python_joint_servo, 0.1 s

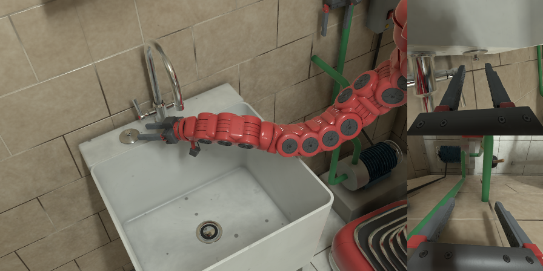R joints 32 36 -36 4 17 -37 46, 592 53 394, 0 0 -100, 0 100 0, 80. L joints 51 15 18 16 56 -17 -30, 465 822 355, 68 63 -37, -67 74 2, 39. Torso joints 596. Camera -538 963 1342, 66 -21 -72, -39 -92 -9
right.servo_j([0.558, 0.621, -0.629, 0.072, 0.298, -0.645, 0.796])
right.gripper.move(0.080)
left.servo_j([0.887, 0.256, 0.308, 0.282, 0.971, -0.288, -0.531])
left.gripper.move(0.039)
torso.move(0.596)

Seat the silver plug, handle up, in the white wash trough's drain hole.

left.servo_j([0.890, 0.265, 0.293, 0.266, 0.975, -0.277, -0.547])
